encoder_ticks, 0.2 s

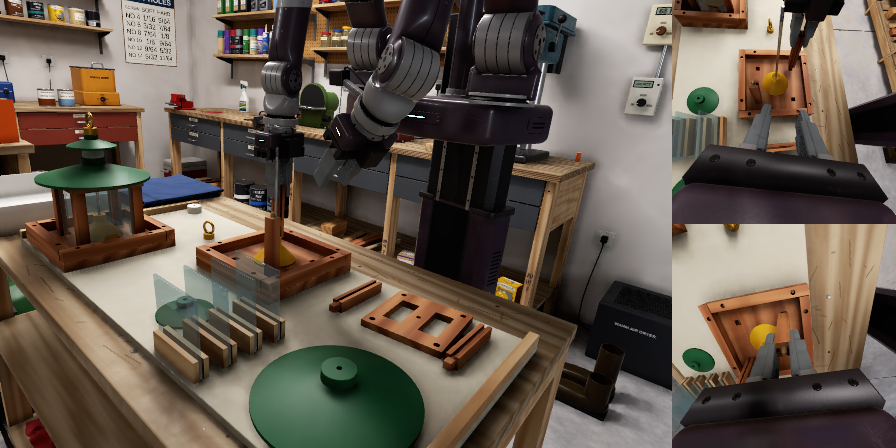R joints -19 30 38 100 0 12 -83, 374 -84 954, 0 0 -100, -98 -22 0, 19. L joints 14 21 48 92 58 49 25, 391 127 1030, 0 -65 -76, -100 0 0, 36. Torso joints 846. Base. Camera 810 690 1175, -58 -75 -31, -80 59 7
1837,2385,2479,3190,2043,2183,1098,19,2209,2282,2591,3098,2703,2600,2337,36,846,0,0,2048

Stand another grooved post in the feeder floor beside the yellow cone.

1838,2391,2480,3187,2043,2180,1096,0,2208,2282,2591,3098,2703,2600,2337,36,846,0,0,2048
